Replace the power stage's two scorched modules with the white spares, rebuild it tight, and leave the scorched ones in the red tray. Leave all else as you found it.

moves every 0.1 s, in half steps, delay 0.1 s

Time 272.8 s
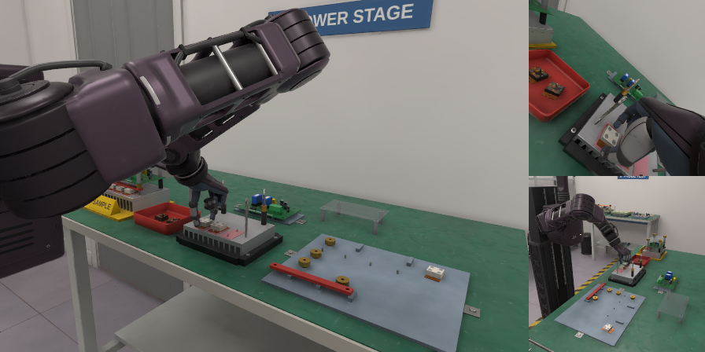C514 R470567420497600502555500583020t513516605i513562605m505537559r491534551l481534546e508488370

Rm500500503r500500502l501499503
hold
Rr500500502l500500501
Rr500500502l500500501
R498496499
R498480499
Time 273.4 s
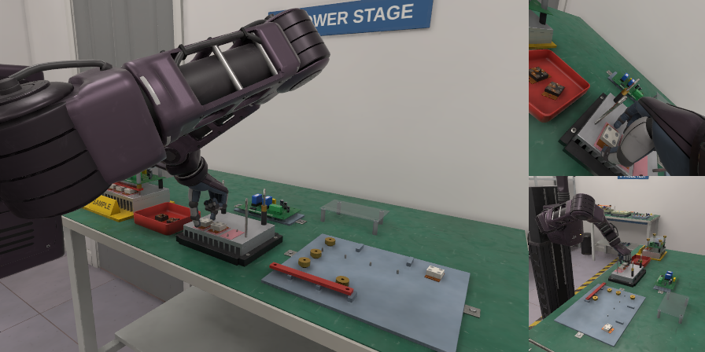C514 R470567420497600502555500583020t512516605i512562605m505536562r491533555l482533550e508488370

R498460499e498466485
R498436499e494450475
R497420501t500499500i500501500e493442468
R497418501
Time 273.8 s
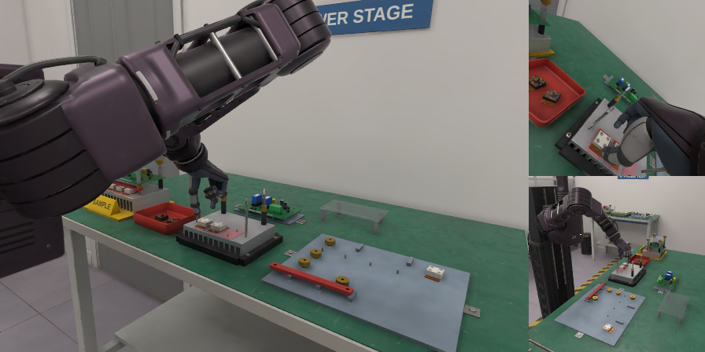C514 R470560420497600502555500583020t512516605i512562605m505536562r491533555l482533550e508482367

R500426500
R506444497499500497500
R517462494
R537480489498502496500
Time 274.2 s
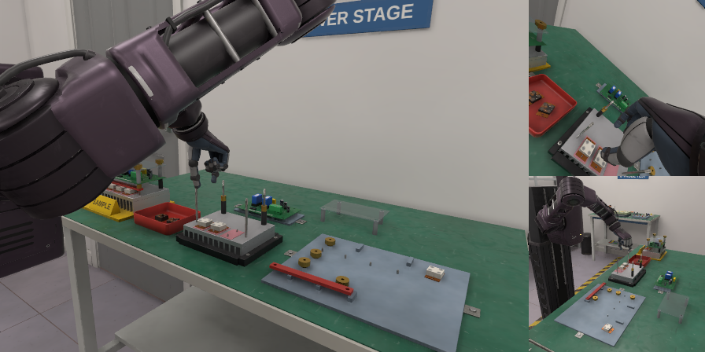C514 R471545420498600502555500583022t512516605i512563605m505536562r491533555l482533550e508473361

R559492484496502495500
R580498478494502494500e535504444
R595500473493502491500e539506435
R599500470493502491500e537508434
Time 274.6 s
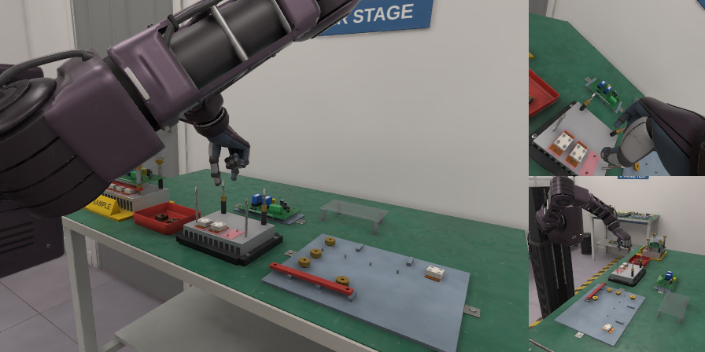C514 R482544417500600500556500583022t512516605i512563605m505536562r491533555l482533550e513473352

R596502471494502490500
R597510474494504490500
R597520474493504489500
R598528472492504490500e535546449
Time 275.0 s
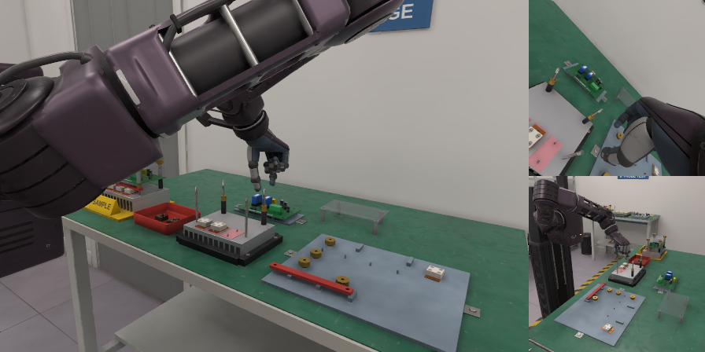C514 R504545410507600495558500582022t512516605i512563605m505536562r491533555l482533550e520476340

R601532471492504490500e535552449
R602534470493504489500e534560450
R602532470493504489500e526552455
R601532471493502489500e522550459
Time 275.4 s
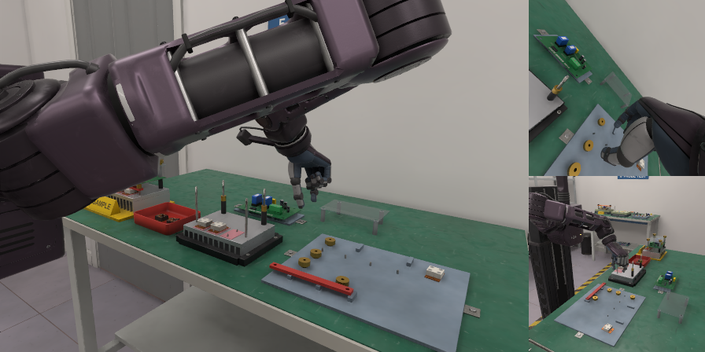C514 R525551404513599490560501580022t512516605i512563605m505536562r491533555l482533550e527485330

R601532471493502489500e518552462
R601532471493504489500e516556465
R603532471493504489500
R602532472493504489500e509540477
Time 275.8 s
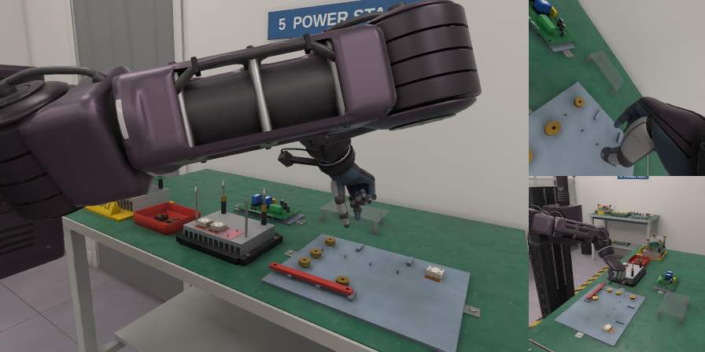C514 R543557399519597485561501579022t512516605i512563605m505536562r491533555l482533550e531496322

R602532470493502489500e507536481
R596530471494502490500e505532487
R592528473494502490500
R580524478495502492500
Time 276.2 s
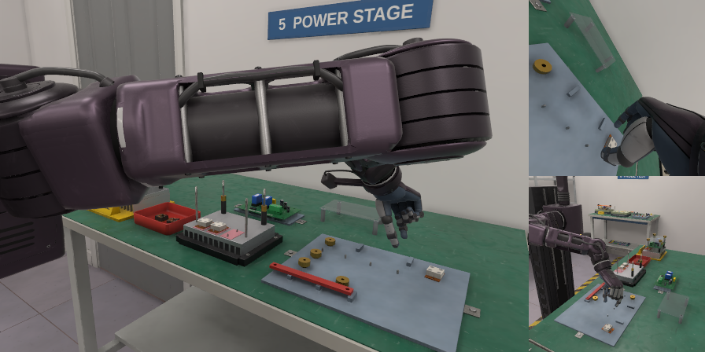C514 R563563393524595480563501578022t512516605i512563605m505536562r491533555l482533550e532503319

R568522480497502494500
R551516484499502495500
R537510489
R519504495499500497500
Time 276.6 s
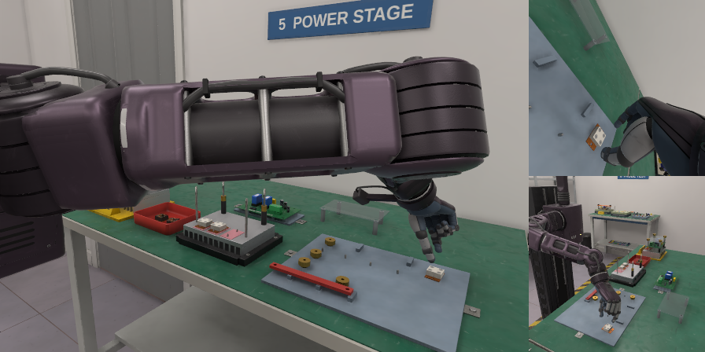C514 R579568389528593477564500577022t512516605i512563605m505536562r491533555l482533550e532506319

hold
R500498500
hold
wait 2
R494514503
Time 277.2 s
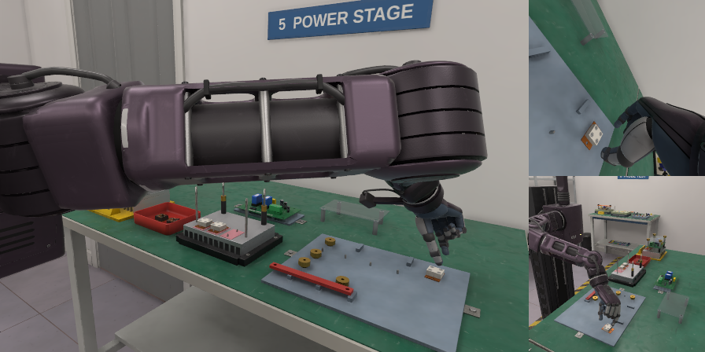C514 R581569388529593476564500577022t512516605i512563605m505536562r491533555l482533550e532507320

R491530504500502500500
R491538504
R494532503
R496520500
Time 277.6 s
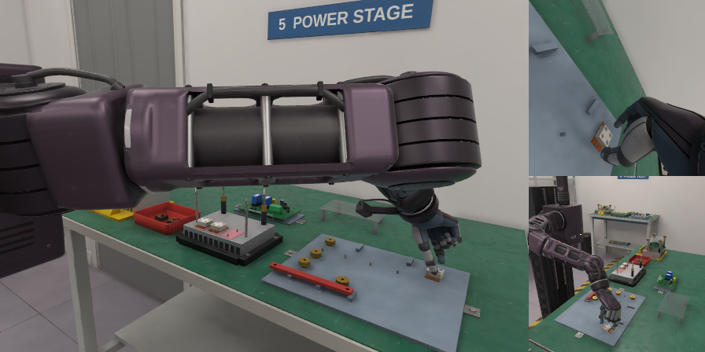C514 R580574389529593476564500577022t512516605i512563605m505536562r491533555l482533550e533509321

hold
R498500499
Rt500506500i500494500
Rt500503500i500496500
Rt501507499i501493499m500500499l500500499
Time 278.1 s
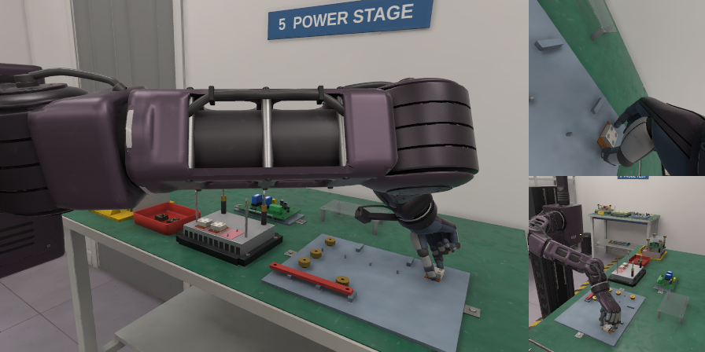C514 R580576389529593476564500576020t512517605i512562605m505536562r491533555l482533550e533510322

Rt500505500i500495500m500500501l501500500
Ri500496500m500500501
Rt500503500i500497500
Rt500501500i500498500
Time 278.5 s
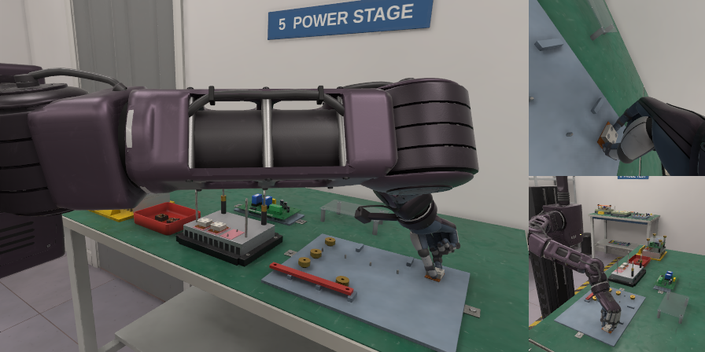C514 R580576389529593476564500577010t513523605i513556605m505536563r492533555l483533550e533510322

Rt501505499i501494499m500500499l500500499
Rt501509497i502490497m500500497r500500498l500500498
Rt501511497i502489497
Rt501512497i501488497m500500497r500500497l501500498
Rm500500497l501500498
Rr500500498
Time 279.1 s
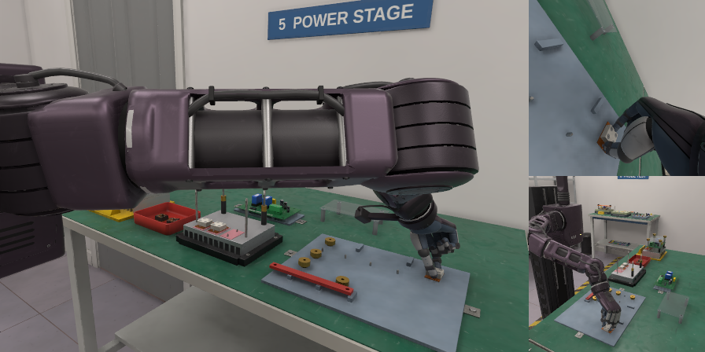C514 R580576389529593476564500577009t513524604i514554605m505536560r492533553l482533548e533510322

Ri502489496m500500497r500500498l500500498
hold
Rm500500497r500500498l500500498
R497488501
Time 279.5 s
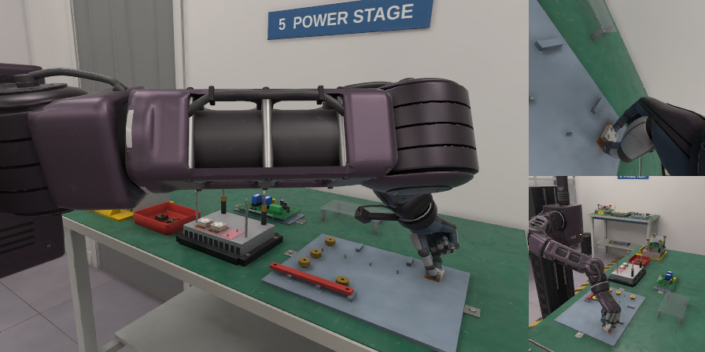C514 R580576389529593476564500577009t513524604i513554605m505537556r492533550l482533546e533510322

R496470500e499482497
R485458502m500501499r500501499l500501499
R468454507500498500500
R442456512
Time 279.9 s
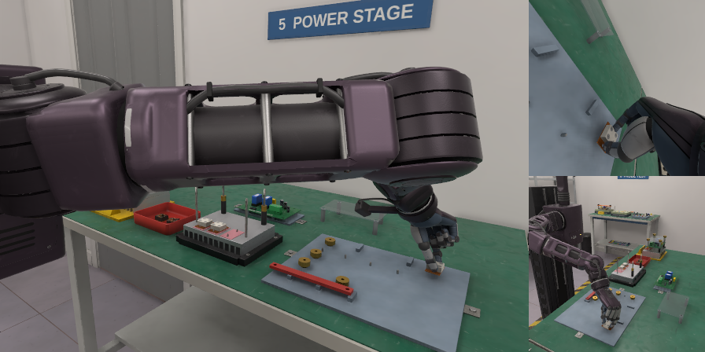C514 R579572389529593476564500577009t513524604i513554605m506537554r492533549l482533544e532507321

R420458518500498500500
R403460522500498500500i501489497m500500499r500501499l500501499
R393462523498496499500e497474510
R391462524
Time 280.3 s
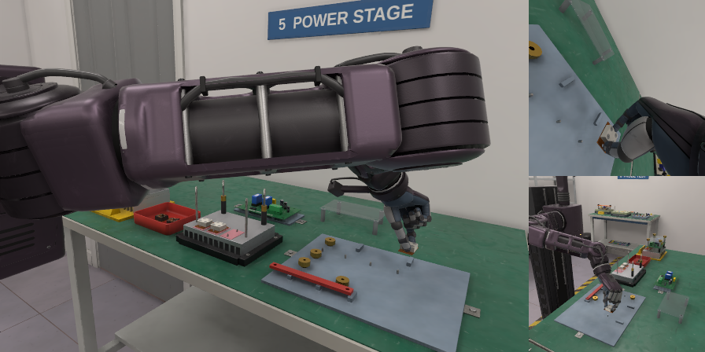C514 R568565392529593477563500577009t513524604i513554605m506537553r492534548l482534544e532504319

R390464525500496500500
R390464525499496502500r499501499
R390462525499496502500e486452547
R390462525499496502500e475428557
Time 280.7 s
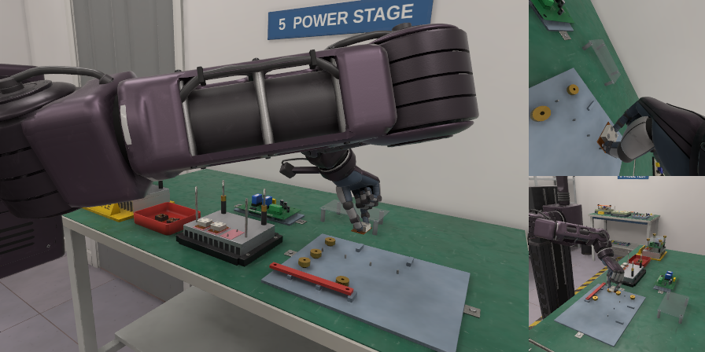C514 R544557397530593478561499579009t513524604i513554605m506537553r492535547l482535543e531499324

R390462525500496500500e462410564
R388464524500496500500e450406568
R391462524500496500500e440406569
R393464523e433412567
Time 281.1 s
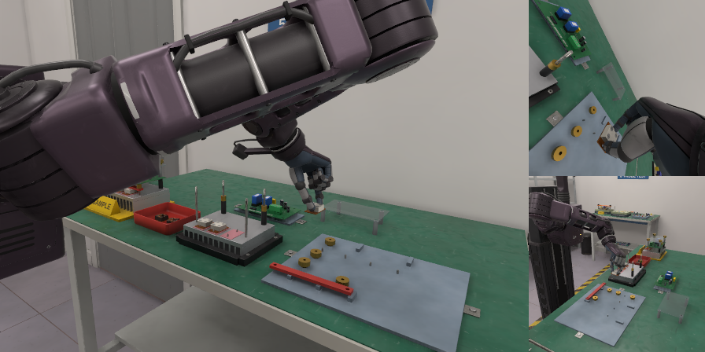C514 R523550402531593478559499581009t513524604i513554605m506537553r491536547l482535543e525483336

R396466522499496502500e427422561
R402474521e422432556
R407484519e424446555
R415492517500498500500e423454552
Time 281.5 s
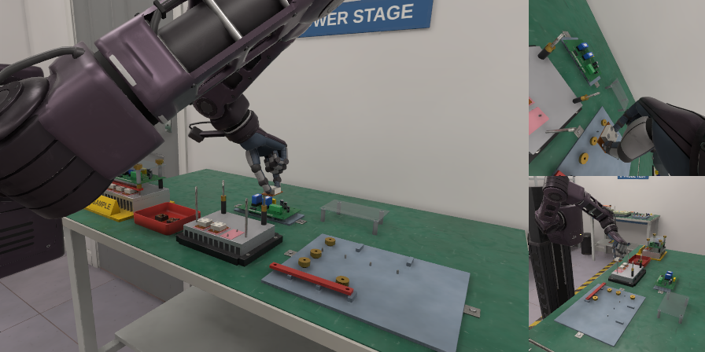C514 R505544406531593479557500582009t513524604i513554605m506537553r491536547l482535543e510467349

R425498516e434468545
R441504514e453486537
R457516510499498502500e474504531
R475536506
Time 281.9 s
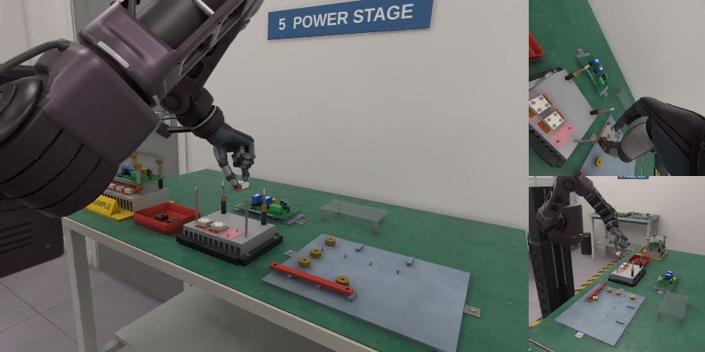C514 R489543409532593479556499583009t513524604i513554605m506537553r491536547l482535543e497461358

R489558503e509540540
R497572501
R500576500
R498568499
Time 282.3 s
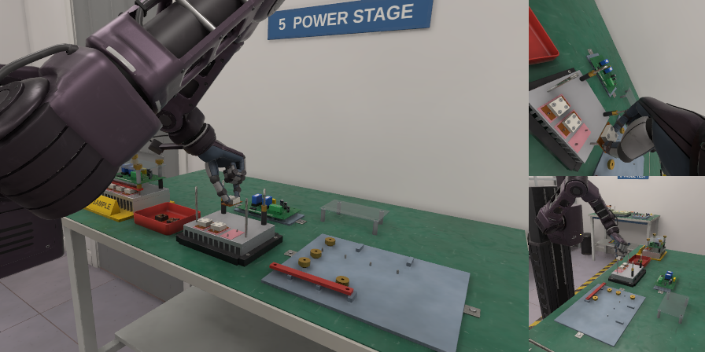C514 R485551410531593479555500583009t513524604i513554605m506537553r491536547l482535543e497467366

R498554499
R497534501
hold
R498502499
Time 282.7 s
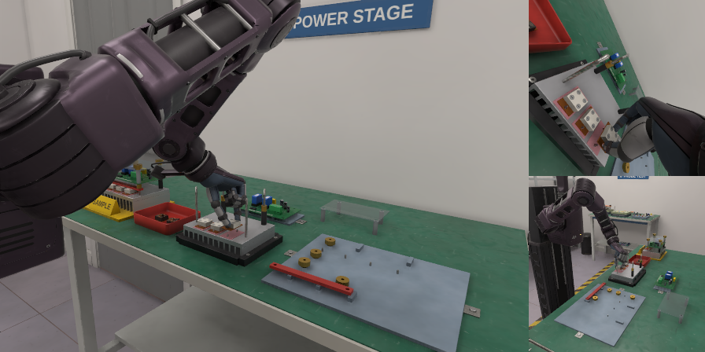C514 R486564410531593479555500583009t513524604i513554605m506537553r491536547l482535543e498475372

hold
hold
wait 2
R498500499502496501500
R501502498502494504500
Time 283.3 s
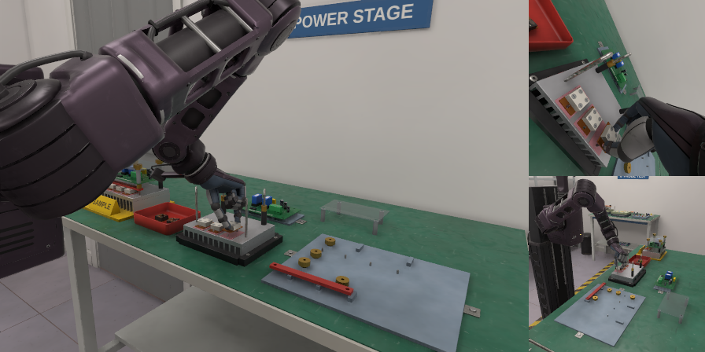C514 R486565410531593479555500583009t513524604i513554605m506537553r491536547l482535543e498475372

R501504498502494504500
R498506499t500511497r500501500
R497504501
R497504501
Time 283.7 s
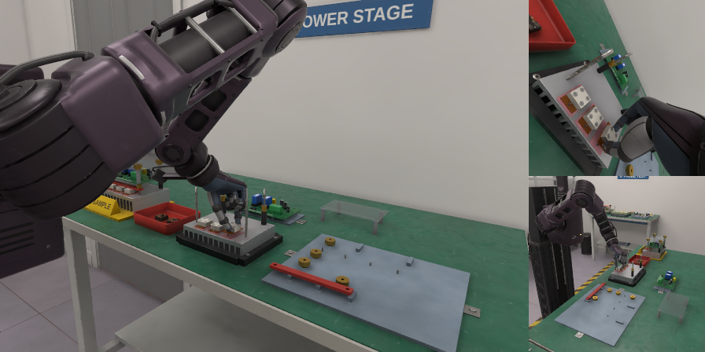C514 R486566410530594481553500585009t513524604i513554605m506537553r491536547l482535543e500476371

hold
R498504499
R498504499
R497506501t500509498i501491498
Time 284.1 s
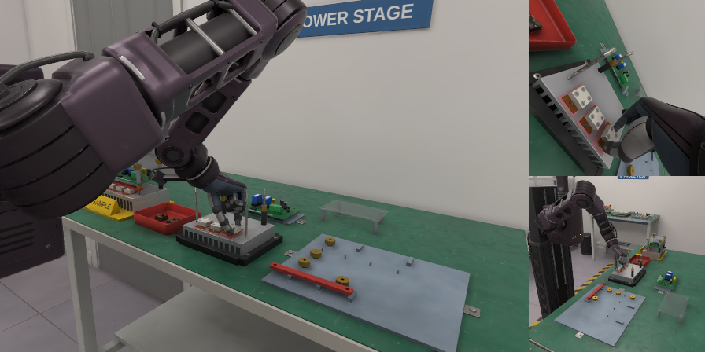C514 R486566410530594481553500585009t512524604i513554605m506537553r491536547l482535543e500476371

Rt500503499i500497499
R497502501t500499500i500501500
R498500499t500497500i500503500
Rt500495500i500505500
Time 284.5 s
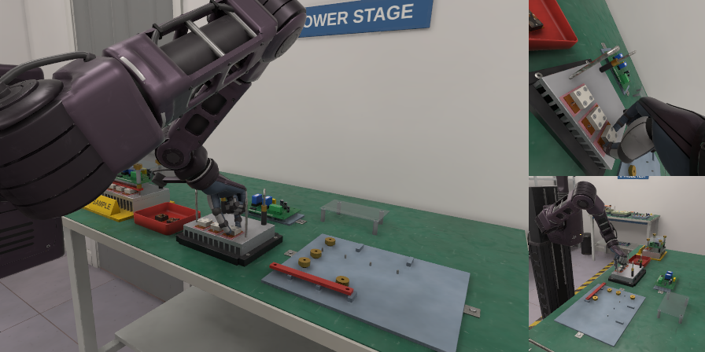C514 R486567410530594481553500585011t512523604i512556605m506537552r491536547l482535543e500477372

Rt500493500i500507500m500499504r500498502l500500502
Rt500495500i500505500m500498506r500499502l500499503
Ri500502500m500499506r500498505l501498505
Rm500500505l500499503
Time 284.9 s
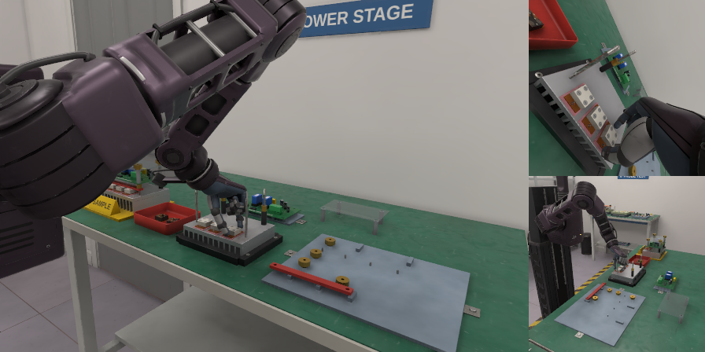C514 R486567410530594481553500585020t512517604i512562605m506536557r491535549l481534545e500477372

Rm500501504l500500503
Rr500500502
hold
Rr500500502l501500501
Rr500500502
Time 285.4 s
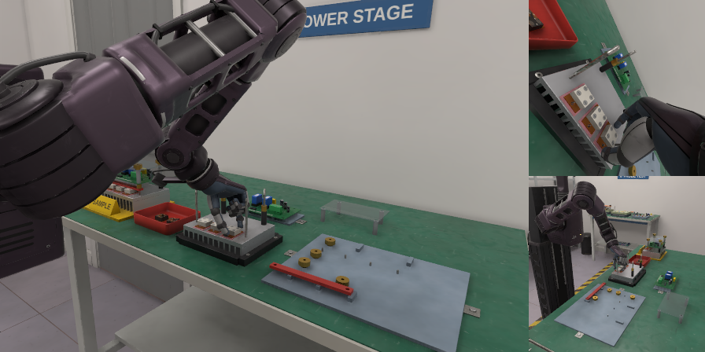C514 R486567410530594481553500585021t512516604i512562605m506537562r491534554l482533549e500477372

R498492499
R498476499e495478488
R497458501l500499501e494464478
R497442501e495456469
R497434501e496454463
